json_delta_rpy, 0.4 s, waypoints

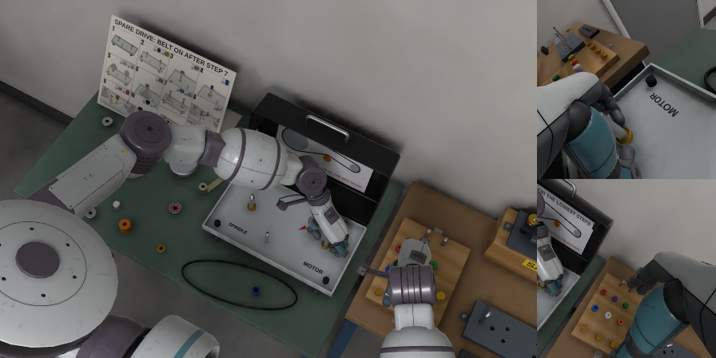R 521 -473 1115, -1 0 -100, 100 0 -1, 119, tips 21 -14 152, 30 130 154, 6 130 155. L 632 -265 834, -1 0 -100, 26 97 0, 22, tips 24 -29 133, 25 -87 135, 9 -56 100. Base. Camera -144 -411 2537, 45 20 -87, 48 -88 5

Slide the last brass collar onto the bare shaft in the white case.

{"right": {"position": {"x": -0.5, "y": -0.3, "z": 0.4}, "thumb": {"thumb_x": -0.1, "thumb_y": 0.1, "thumb_z": 0.0}}, "left": {"position": {"x": -4.1, "y": 6.2, "z": 79.7}, "rotation": {"roll": -0.3, "pitch": -0.5, "yaw": -1.5}, "grip": 0.25, "thumb": {"thumb_x": 0.0, "thumb_y": 4.5, "thumb_z": 0.0}, "index": {"index_x": -0.8, "index_y": -4.5, "index_z": 0.0}, "middle": {"middle_x": 0.0, "middle_y": -0.3, "middle_z": -2.9}}, "base": {"forward": 0.0, "left": -0.1, "turn_left": 0.0}}
